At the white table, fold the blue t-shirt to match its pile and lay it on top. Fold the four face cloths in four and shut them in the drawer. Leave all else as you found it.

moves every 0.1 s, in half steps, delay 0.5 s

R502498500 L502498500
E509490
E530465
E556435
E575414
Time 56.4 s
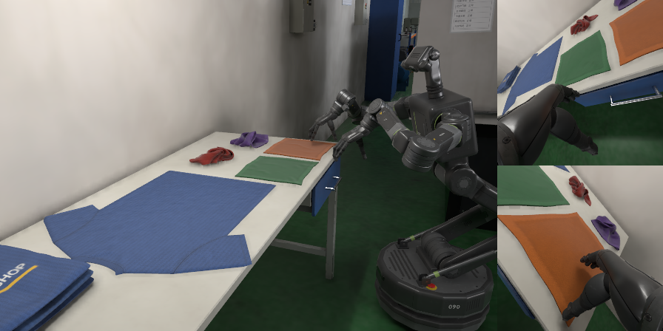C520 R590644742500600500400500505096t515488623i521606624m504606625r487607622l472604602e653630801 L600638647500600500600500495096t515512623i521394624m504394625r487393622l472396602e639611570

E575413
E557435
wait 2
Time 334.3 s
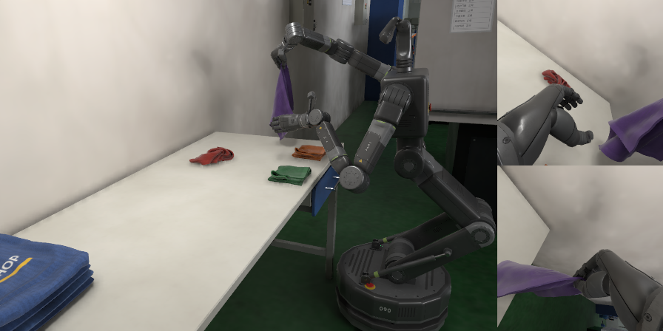C520 R540556750527581551420489559000t516543624i522553627m503547625r487547622l472549609e611541751 L537612704483531593598500518060t515491625i521416626m504416625r487415621l472414609e597648610

hold
hold
hold
hold
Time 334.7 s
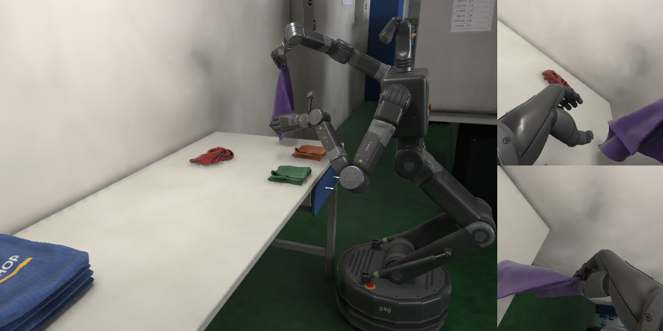C520 R540556750527581551420489559000t516543624i522553627m503547625r487547622l472549609e611541751 L537612704483531593598500518060t515491625i521416626m504416625r487415621l472414609e597648610

hold
hold
hold
hold
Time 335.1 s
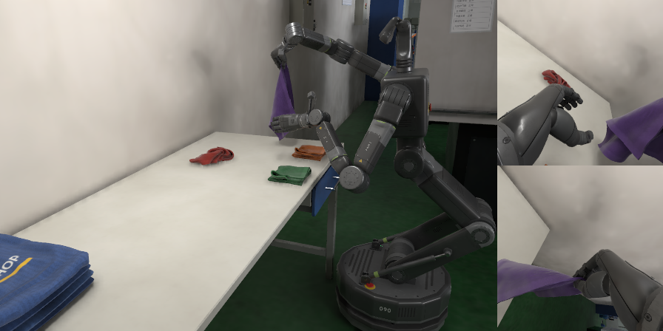C520 R540556750527581551420489559000t516543624i522553627m503547625r487547622l472549609e611541751 L537612704483531593598500518060t515491625i521416626m504416625r487415621l472414609e597648610

hold
hold
hold
hold
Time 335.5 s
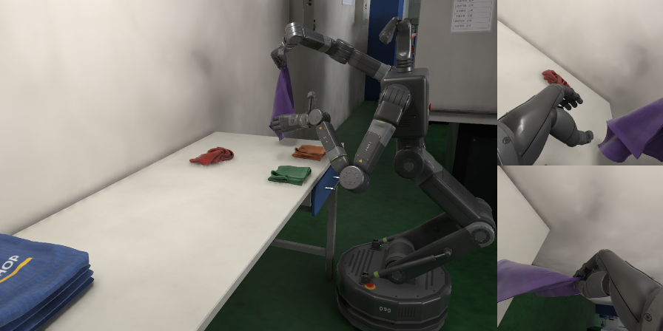C520 R540556750527581551420489559000t516543624i522553627m503547625r487547622l472549609e611541751 L537612704483531593598500518060t515491625i521416626m504416625r487415621l472414609e597648610

hold
hold
hold
hold
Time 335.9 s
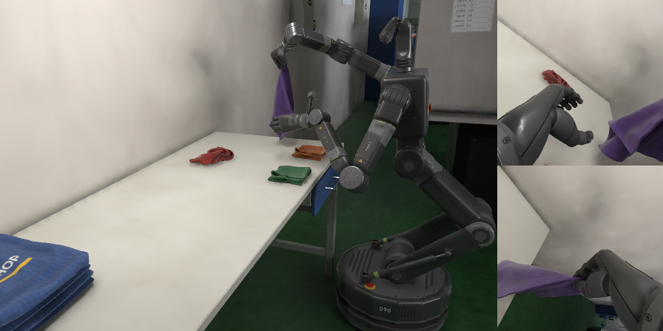C520 R540556750527581551420489559000t516543624i522553627m503547625r487547622l472549609e611541751 L537612704483531593598500518060t515491625i521416626m504416625r487415621l472414609e597648610

hold
hold
hold
hold
hold
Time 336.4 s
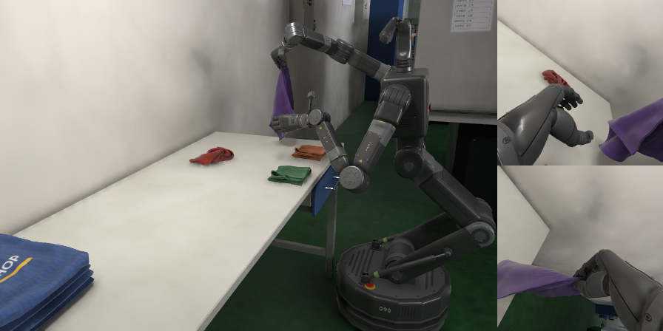C520 R540556750527581551420489559000t516543624i522553627m503547625r487547622l472549609e611541751 L537612704483531593598500518060t515491625i521416626m504416625r487415621l472414609e597648610

hold
hold
hold
hold
